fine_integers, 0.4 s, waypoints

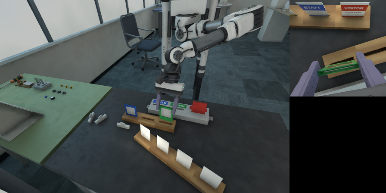R 786 -44 115, 43 -8 -90, -19 -98 0, 61. Base. Camera 1205 16 523, -74 -27 -62, -27 96 -9
78598,-4428,11524,30072,-2867,6874,6127,0,0,0

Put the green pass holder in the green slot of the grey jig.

77554,-4210,12438,28649,-7310,6547,5542,-14,-12,0
